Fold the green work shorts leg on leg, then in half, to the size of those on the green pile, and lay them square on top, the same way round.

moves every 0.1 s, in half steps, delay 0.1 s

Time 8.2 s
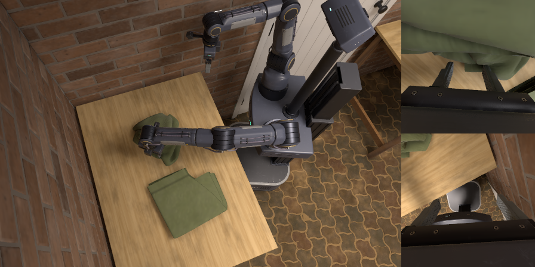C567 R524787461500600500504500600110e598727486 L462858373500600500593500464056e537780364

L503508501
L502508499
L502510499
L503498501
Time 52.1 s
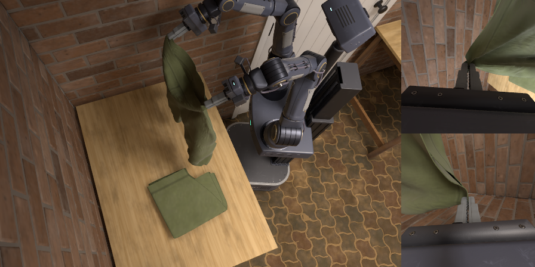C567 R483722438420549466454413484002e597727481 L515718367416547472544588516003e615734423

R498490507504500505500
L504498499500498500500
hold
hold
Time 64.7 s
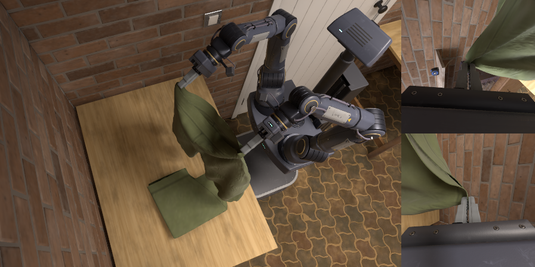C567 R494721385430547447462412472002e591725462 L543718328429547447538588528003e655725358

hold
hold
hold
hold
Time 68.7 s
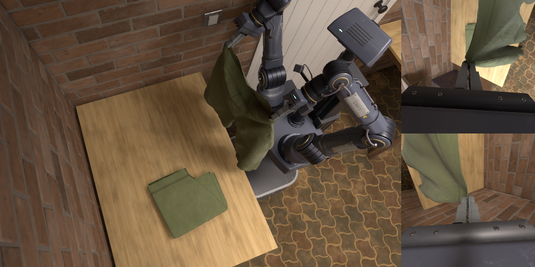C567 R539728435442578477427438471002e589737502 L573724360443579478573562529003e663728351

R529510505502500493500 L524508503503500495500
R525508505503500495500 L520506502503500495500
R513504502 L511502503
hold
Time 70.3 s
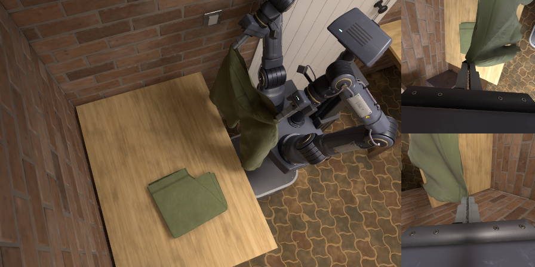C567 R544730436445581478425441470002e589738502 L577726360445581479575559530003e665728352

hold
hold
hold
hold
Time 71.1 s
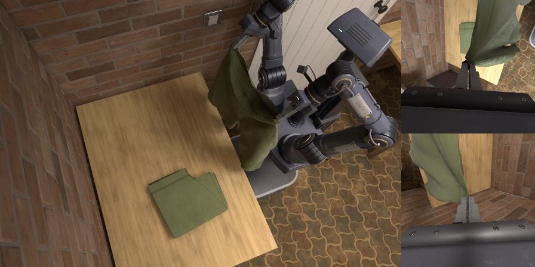C567 R544730436445581478425441470002e589738502 L577726360445581479575559530003e665728352

hold
hold
hold
hold
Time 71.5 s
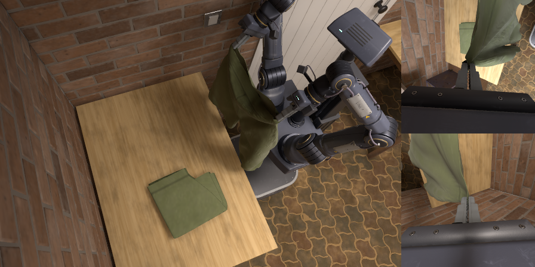C567 R544730436445581478425441470002e589738502 L577726360445581479575559530003e665728352

hold
hold
hold
hold
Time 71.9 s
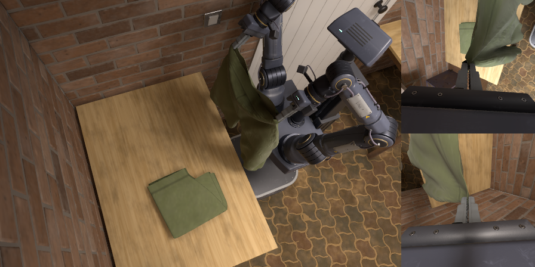C567 R544730436445581478425441470002e589738502 L577726360445581479575559530003e665728352

hold
hold
hold
hold
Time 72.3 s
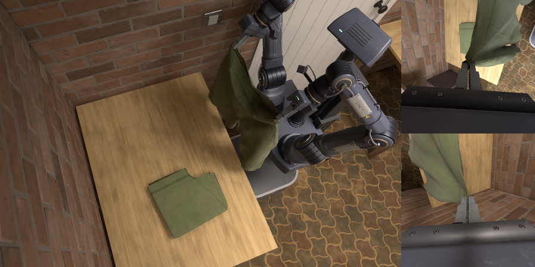C567 R544730436445581478425441470002e589738502 L577726360445581479575559530003e665728352

hold
hold
hold
hold
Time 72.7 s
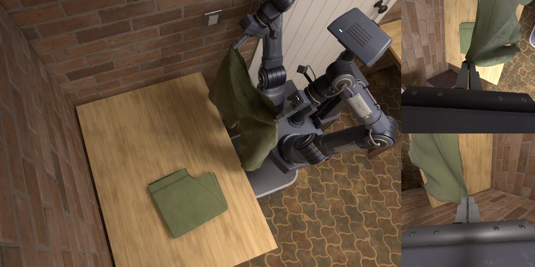C567 R544730436445581478425441470002e589738502 L577726360445581479575559530003e665728352

hold
hold
hold
hold
hold
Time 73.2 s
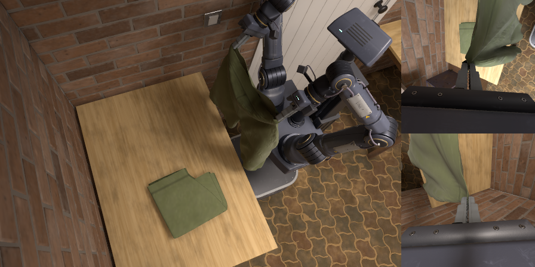C567 R544730436445581478425441470002e589738502 L577726360445581479575559530003e665728352

R501498502 L503498497
R499498504
R499498504 L503500497
R501498504 L504500494
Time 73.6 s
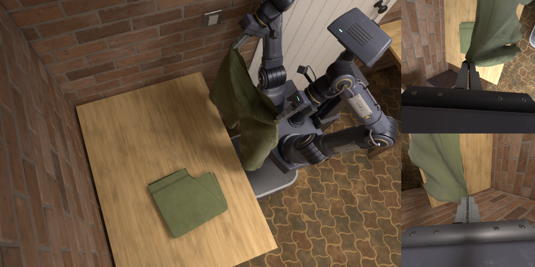C567 R543730437445581478425441470002e589738503 L577726360445581479575559530003e665728352

R501498504 L504498494
R499498504 L503498495
R499500504 L503500495
R499500504 L504500494
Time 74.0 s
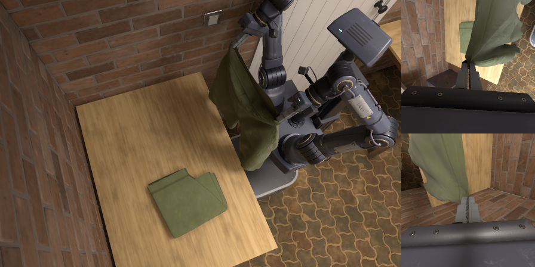C567 R543730438445581478425441470002e589738503 L577726359445581479575559530003e666729352

R501498504
R499498504 L503498497
R500498506 L504498494
R500500506 L504498492
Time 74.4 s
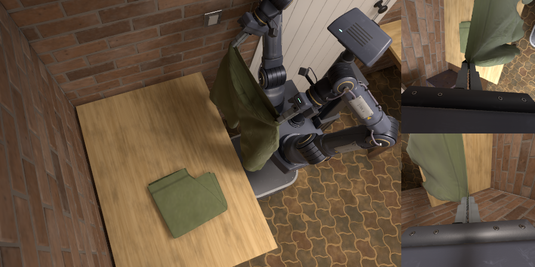C567 R543730438446581478425441470002e589739504 L578726358445581479575559530003e667729352

R501500497 L501498502
hold
hold
R503498501
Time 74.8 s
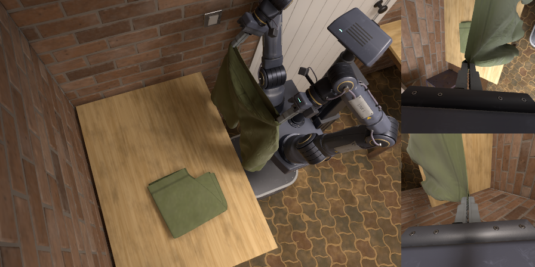C567 R543730438445581478425441470002e589738503 L577726358445581479575559530003e666729352

hold
hold
hold
hold
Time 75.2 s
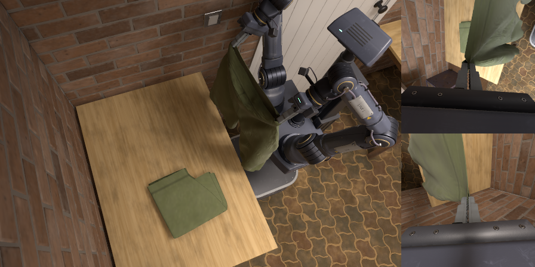C567 R543730438445581478425441470002e589738503 L577726358445581479575559530003e666729352

hold
hold
hold
hold
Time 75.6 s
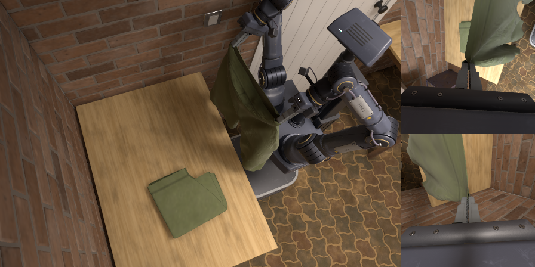C567 R543730438445581478425441470002e589738503 L577726358445581479575559530003e666729352

hold
hold
hold
hold
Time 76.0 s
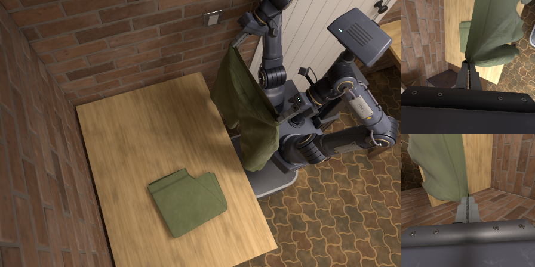C567 R543730438445581478425441470002e589738503 L577726358445581479575559530003e666729352

hold
hold
hold
hold
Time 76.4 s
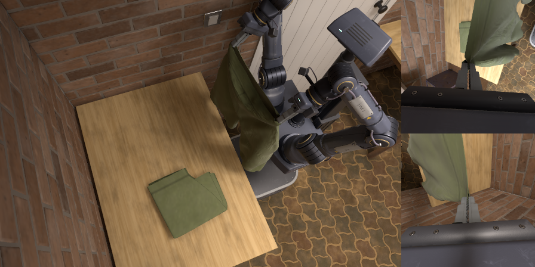C567 R543730438445581478425441470002e589738503 L577726358445581479575559530003e666729352

hold
hold
hold
hold
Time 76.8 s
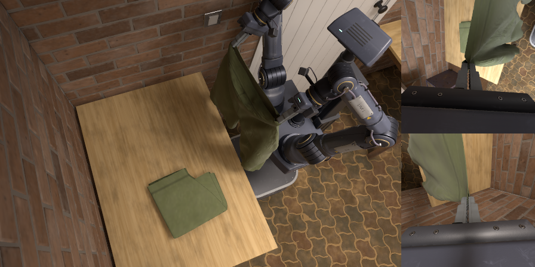C567 R543730438445581478425441470002e589738503 L577726358445581479575559530003e666729352

hold
R502500499 L503502497
R511512496503502497500 L513512494501500496500
R523524493504502492500 L522524491503500491500
R526530489505500488500 L525532488505498488500
R526536489506500487500 L525538488504498486500
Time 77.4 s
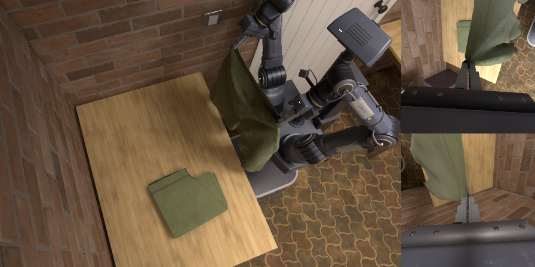C567 R546734437448583480422445470002e589739504 L580730357449584480578555531003e670730353

R525542488506500485500 L523542488504500486500
R523544488506500485500 L519544487506500485500
R518548490507500483500 L515548489505500484500
R511552490506502481500 L509550489506500481500
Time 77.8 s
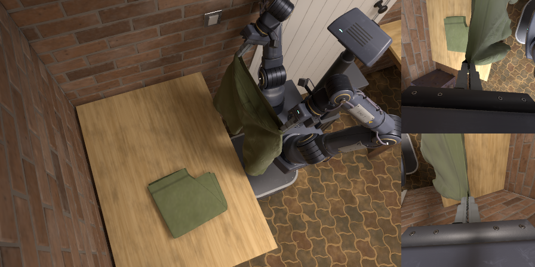C567 R551743435457589484417454467002e589739504 L584739355458589484583545533003e673731355

R503556491506502481500 L501556489506500481500
R498560492508500480500 L492562490508500479500
R490564495508500480500 L487562492508500479500
R485566494508500479500e499494492 L482562491508500480500
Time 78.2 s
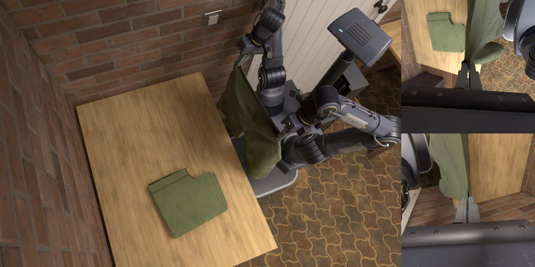C567 R551756433470595490411469466002e591738503 L584752353472595489589530535003e670730352

R481564494506500481500 L478562490507500483500
R478560490506500485500 L474558490504500486500
R472558490505500490500 L467556488503500489500
R462554487502500493500 L460552486502500493500
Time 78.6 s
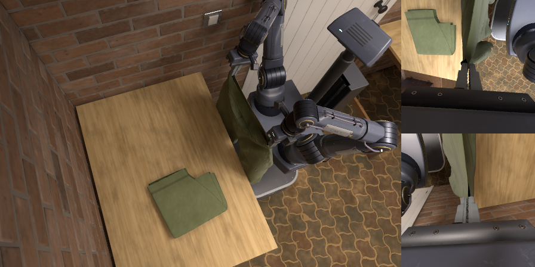C567 R546770431483598495408482464002e592735499 L578766351484598493592518536003e661729345

R453550486502500493500 L453550486503500495500
R447550486502500493500 L447548486503500495500
R441548486503500495500 L442548483502500493500
R438548484503500495500 L440548484502500493500
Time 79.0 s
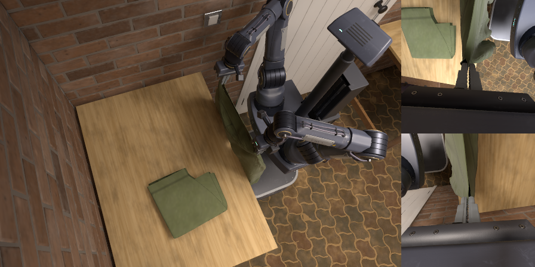C567 R536782427489599496407488464002e594729486 L567777347489599495592512536003e648729335

R436550483503500495500 L440548484502500493500
R436550483503500495500 L440548484503500495500
R436550485503500495500 L438552484503500495500e423530458
R441550486501500497500 L443550485503500495500
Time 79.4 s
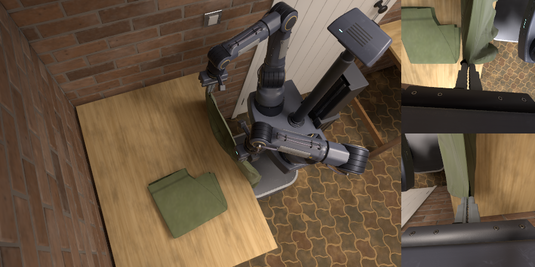C567 R522793423494600499407494464002e590725463 L553788343494600497593507536003e631734325

R440552484501500497500 L443550485
R440552484e447516423 L443550485
R440550484e446522431 L442550483499500498500
R441550486500500500500e442528439 L442550483
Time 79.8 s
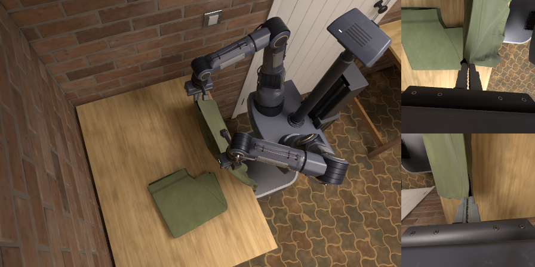C567 R508805420496600500407497464002e580728447 L540800339496600498593504536003e616741320

R441550486499500498500 L443548485501500497500
R441550486501498497500 L441548486
R443548485 L442546483
R444546484500500500500 L444544484500500500500
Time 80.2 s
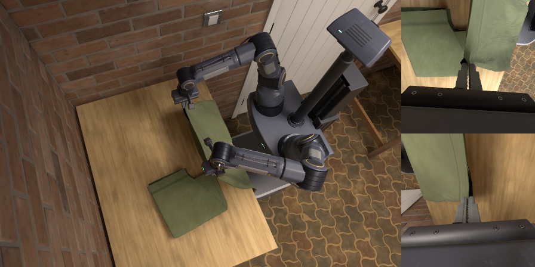C567 R495816416499600500407499463002e567736437 L527811335499600499593502536003e603750318

R443544485 L446546484
R443544485500500500500 L444546484499500498500
R444542484499500503500 L444542484498500501500
R444542484498500507500 L444540484498500507500
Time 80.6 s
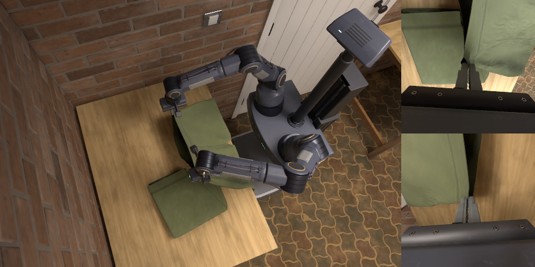C567 R483826412499600500407499463002e555746431 L515821331500600499593500536003e591759319

R445538486497500509500 L449538485497500509500
R446538484495500512500e464542480 L448538483495498512500
R447536486495500512500 L449538485495500512500
R449534485497500511500 L451534485495500512500
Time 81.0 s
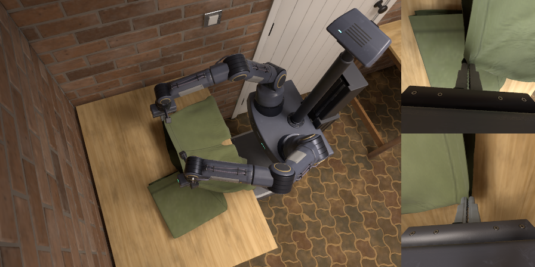C567 R470836408493600497407492464002e547755427 L503830328493600497593508537003e584766320

R453530486497500511500 L453530486495500512500
R455530485495500512500 L455530485495500512500
R458528488495500510500 L458530486497500509500e475538506
R458526488497500509500 L460526488497500509500e476540504
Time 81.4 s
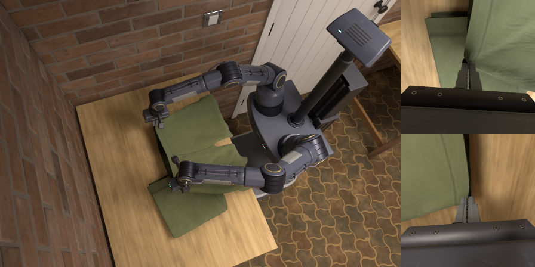C567 R460843404485599495408484464002e541763426 L492838324485599494592516536003e578772322

R463524489497500509500 L465524488497500509500e479534507
R467522490497500509500 L469522489497500509500
R470518491498500507500 L470520491496500508500
R472514492498500507500 L474516492497500505500
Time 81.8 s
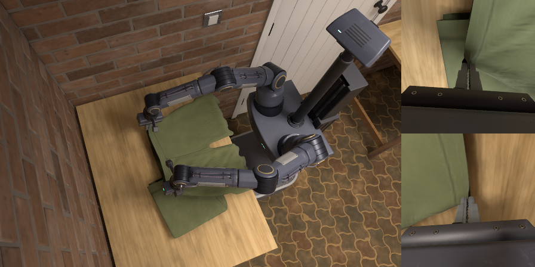C567 R452848402479598492409478464002e537770425 L484843321480598492591522536003e574779323

R484510495 L485508494497500505500
L497500499
hold
hold
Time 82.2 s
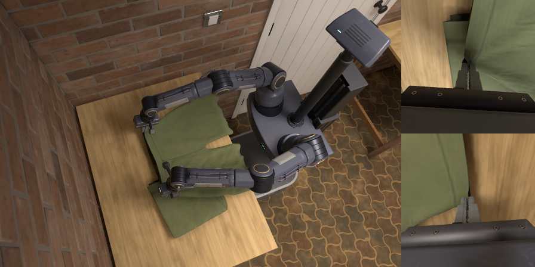C567 R449850400477597492410476464002e536772425 L481845320477597491590525535003e573780324

hold
hold
R503498503
hold
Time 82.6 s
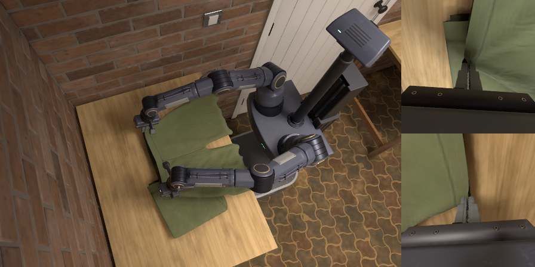C567 R449850401477597492410476464002e536772425 L481845320477597491590524535003e573780324

hold
hold
hold
hold
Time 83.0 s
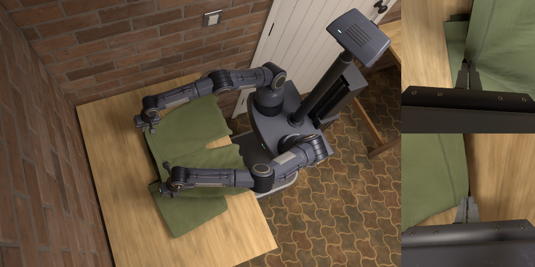C567 R449850401477597492410476464002e536772425 L481845320477597491590524535003e573780324

hold
hold
hold
hold
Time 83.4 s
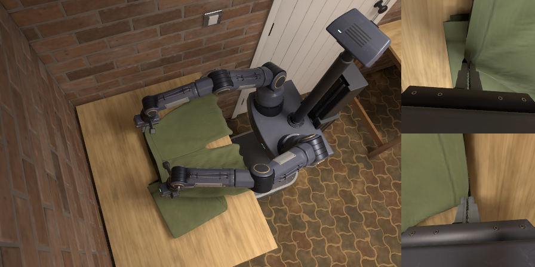C567 R449850401477597492410476464002e536772425 L481845320477597491590524535003e573780324

hold
hold
hold
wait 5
R501504502 L502502499
